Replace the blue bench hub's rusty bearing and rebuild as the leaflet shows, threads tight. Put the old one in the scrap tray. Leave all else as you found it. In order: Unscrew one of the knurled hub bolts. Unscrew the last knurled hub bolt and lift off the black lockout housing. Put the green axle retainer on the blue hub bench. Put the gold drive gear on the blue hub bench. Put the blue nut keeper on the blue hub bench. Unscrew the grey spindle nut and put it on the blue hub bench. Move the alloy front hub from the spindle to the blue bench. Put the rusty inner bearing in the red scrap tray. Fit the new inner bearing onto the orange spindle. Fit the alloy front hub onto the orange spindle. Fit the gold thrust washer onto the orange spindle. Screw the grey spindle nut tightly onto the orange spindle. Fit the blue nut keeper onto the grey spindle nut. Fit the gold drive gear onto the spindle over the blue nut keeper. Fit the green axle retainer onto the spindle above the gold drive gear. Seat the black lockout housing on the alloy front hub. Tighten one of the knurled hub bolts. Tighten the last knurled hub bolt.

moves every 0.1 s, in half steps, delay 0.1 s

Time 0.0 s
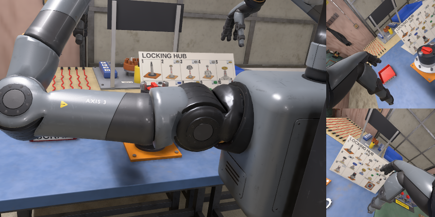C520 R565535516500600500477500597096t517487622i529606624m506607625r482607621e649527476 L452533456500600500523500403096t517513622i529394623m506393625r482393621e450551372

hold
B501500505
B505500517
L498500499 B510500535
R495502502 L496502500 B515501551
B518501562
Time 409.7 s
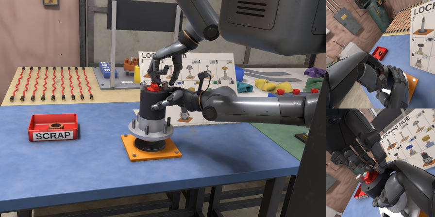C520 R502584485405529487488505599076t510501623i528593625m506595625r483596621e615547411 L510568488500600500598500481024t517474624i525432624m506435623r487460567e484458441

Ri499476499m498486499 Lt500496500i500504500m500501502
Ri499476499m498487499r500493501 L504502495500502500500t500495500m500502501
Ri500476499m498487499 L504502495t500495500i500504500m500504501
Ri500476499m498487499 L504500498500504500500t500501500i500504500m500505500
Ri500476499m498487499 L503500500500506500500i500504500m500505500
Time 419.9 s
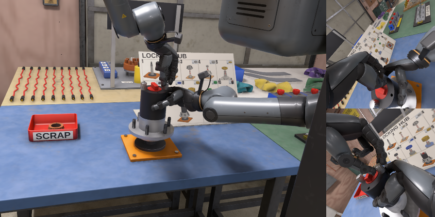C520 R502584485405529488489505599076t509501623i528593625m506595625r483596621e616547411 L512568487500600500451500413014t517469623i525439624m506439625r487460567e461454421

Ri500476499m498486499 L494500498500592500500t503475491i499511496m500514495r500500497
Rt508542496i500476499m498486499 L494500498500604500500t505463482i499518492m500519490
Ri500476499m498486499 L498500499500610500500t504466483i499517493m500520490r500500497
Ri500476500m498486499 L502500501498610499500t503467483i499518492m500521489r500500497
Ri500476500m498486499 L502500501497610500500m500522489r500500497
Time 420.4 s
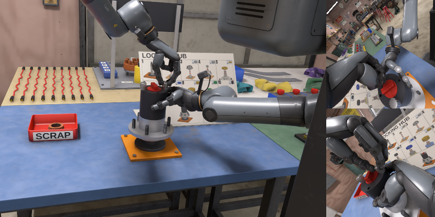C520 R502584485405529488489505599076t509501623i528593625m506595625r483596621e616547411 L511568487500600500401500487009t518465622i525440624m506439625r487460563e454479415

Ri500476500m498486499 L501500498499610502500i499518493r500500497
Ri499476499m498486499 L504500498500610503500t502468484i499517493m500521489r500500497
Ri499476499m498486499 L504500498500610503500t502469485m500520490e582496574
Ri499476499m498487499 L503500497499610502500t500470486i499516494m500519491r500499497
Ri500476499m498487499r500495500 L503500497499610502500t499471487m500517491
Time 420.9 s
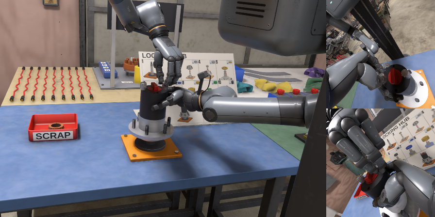C520 R502584485405529488489505599076t509501623i528593625m506595625r483596621e615547411 L511568488501600501431500572008t521465623i525440624m506441625r487460559e472483434

Ri500476499m498487499 L503500497500610503500t497472487i499515494m500515492
Ri500476499m498487499 L500498497500600503500t494473488m500514493r500499499
Ri500476500m498487500r500494501 L500498497500572503500t491475489i499515494m500511494
Ri500476500m498487500 L497498497500548503500r500499499
R500496497500500500500i500476499m498487499 L498500499500484500500t487477490
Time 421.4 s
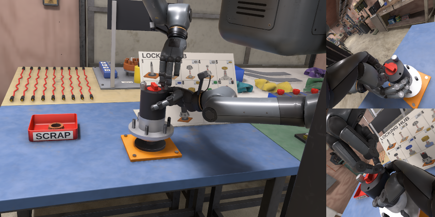C520 R502584485405529488489505599077t510501623i528593625m506595625r483596621e615547411 L511568488501600500518500598005t527464622i525439624m506445624r487458557e487480444

Ri499476499m498486499
Ri499475499m498486499 Lt486477490
Ri499476499m498486499 L500500497
Ri499476499m498486499 Lt486477489
Ri499476499m498486499r500495500
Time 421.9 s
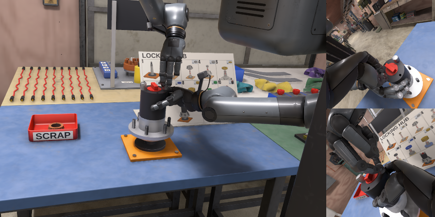C520 R502584485405529489490505599076t509501623i528593625m506595625r483596621e615547410 L511568488502600499507501600006t526464623i525439624m506444624r486458556e487481443

Rt508542496i499476500m498487500 L500500497502506501500t487470485i499519492m500514492
Ri499476500m498487500 L500500497502518504500t487468484i498520492
Ri499476500m498486500r500494501 L501500498503526505500t487468483m500515491
Ri499475499m498486499 L501500498502528504500t486468483
Ri499475499m498486499 L500500497502524504500
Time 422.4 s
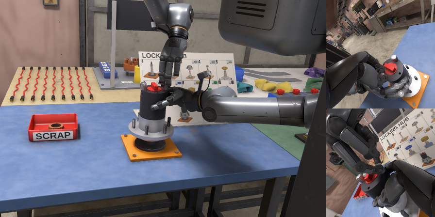C520 R502584485405529489490505599077t510501623i528593625m506595625r483596621e614547410 L511568488501600500520500598006t525464622i525439624m506444624r486458556e488479444

R501496498500500500500i499475499m498486499 L498500499500494500500
R501496498i499476499m498486499
Ri499476499m498486499
Ri499476499m498486499 L501500498
Ri499476500m498486500
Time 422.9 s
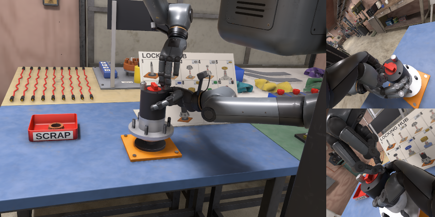C520 R502584485405529490491505599076t510501623i528593625m506595625r483596621e614546409 L511568488502600499519501598007t524464622i525439624m506443624r486458556e488480444

Ri499476500m498486500
Ri499476499m498486499
Rt504521501i500488501m499493500r500497500 Lt494483493i499511496m500508496
R498492499t500499500i500499500m500499500r500499500 Lt500499500i500501500m500501500
R500488497i500501500m500501500r500501500 L501498498t500501500i500499500m500499500
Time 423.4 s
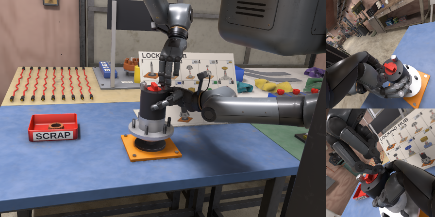C520 R502584485405529490491505599077t509500623i528593625m506595625r483596621e614546409 L511568488501600499519501598007t525465622i525438625m506443624r486458556e488480444

Rt501499500i500502500m500502500r500502500 Lt499502500i500499500m500498500
R503500497t501499500i500502500m500502500r500503500 L500496497t498502500i500498500m500497500
Rt501498500i500502500m500502500r500503500 L500490497t499502500i500498500m500496500
Rt503492500i500505501m500508500r499508500 L500480500t496509500i501492500m500487500r500501504
Rt505489499i501508499m500509500r499508500 L500470500t493513500i501491500m500486500r500502506
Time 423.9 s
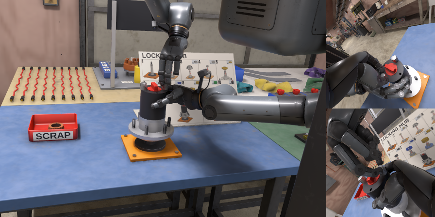C520 R502582485405529489490505599084t510497623i528597625m506599625r483599621e615546410 L511567487500600500520500598015t525469623i525435625m506439625r486458556e487478444

R506500500t506492499 L501462498t493510501i501494500m500490500r500502508
R513498500i501505499 L503452500t495504501
R522494502t503499500 L503448500r500500504
R531490503 L501450498t499499500r500500503
R543488505 L501458498
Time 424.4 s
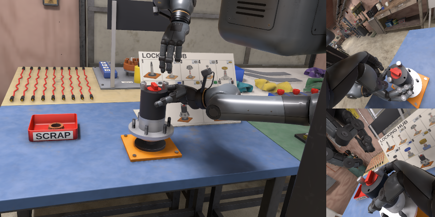C520 R505581485405529489490505599096t516487622i529606623m506607625r482607621e618546410 L511555487500600500520500598034t517479624i526428625m506428625r487460565e485471443

R555482507 L501470498
R569478508 L500484500
R579476509
R576476509
R565480507
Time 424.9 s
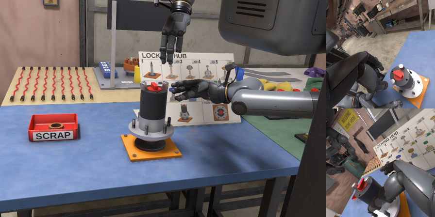C520 R523576488405529489490505599096t517487622i529606623m506607625r482607621e634543411 L511549487500600500519500598034t517478624i526428625m506428625r487460567e484467442

R547484506
R529490503
R514496502
hold
R500498500
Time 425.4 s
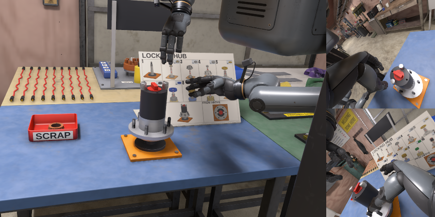C520 R533573489405529489490505599096t517487622i529606623m506607625r482607621e645539412 L512549487500600500519500598034t517478624i526428625m506428625r487460567e484467442

hold
hold
hold
R500500500
R499502502 L499500502
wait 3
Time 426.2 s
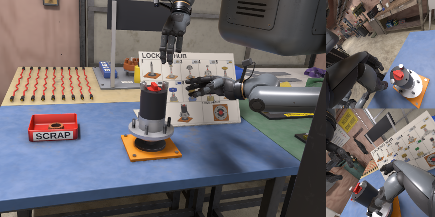C520 R533573489405529489490505599096t517487622i529606623m506607625r482607621e645539412 L511549488500600500520500598034t517478624i526428625m506428625r487460567e484468442

hold
hold
hold
hold
hold
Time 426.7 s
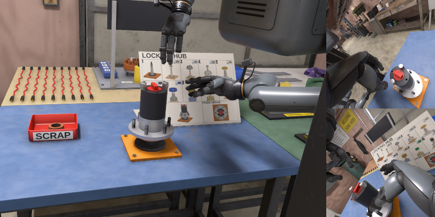C520 R533573489405529489490505599096t517487622i529606623m506607625r482607621e645539412 L511549488500600500519500598034t517478624i526428625m506428625r487460567e484468442

hold
hold
hold
hold
hold
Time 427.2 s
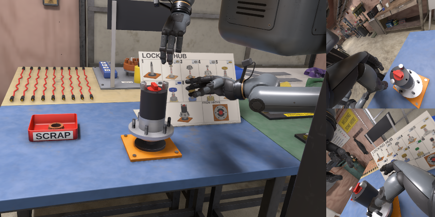C520 R533573489405529489490505599096t517487622i529606623m506607625r482607621e645539412 L511549488500600500519500598034t517478624i526428625m506428625r487460567e484468442

done
